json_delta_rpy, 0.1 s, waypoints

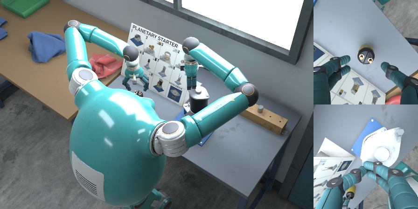R 395 -59 237, 0 0 -100, -76 -64 0, 0, tips 0 -5 144, 12 4 144, -12 10 146. L 308 210 121, 1 0 -100, -65 76 0, 62, tips 0 40 146, 12 -39 147, -12 -39 147. Base. Camera -500 -706 1465, 45 44 -78, 63 -77 -8

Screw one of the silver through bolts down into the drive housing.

{"right": {"position": {"x": -5.3, "y": -1.3, "z": -0.3}, "rotation": {"roll": -0.2, "pitch": 0.3, "yaw": -42.5}, "thumb": {"thumb_x": 0.0, "thumb_y": 2.9, "thumb_z": -0.5}, "index": {"index_x": 0.0, "index_y": 1.0, "index_z": 1.0}, "middle": {"middle_x": 0.0, "middle_y": -5.1, "middle_z": -1.5}}, "left": {"position": {"x": 0.1, "y": -0.5, "z": 0.3}, "rotation": {"roll": 0.0, "pitch": 0.0, "yaw": 0.5}, "grip": 0.50, "thumb": {"thumb_x": 0.0, "thumb_y": 0.3, "thumb_z": 0.0}, "index": {"index_x": 0.0, "index_y": -0.4, "index_z": 0.0}, "middle": {"middle_x": 0.0, "middle_y": -0.7, "middle_z": 0.1}}, "base": {"forward": 0.0, "left": -0.1, "turn_left": 0.0}}
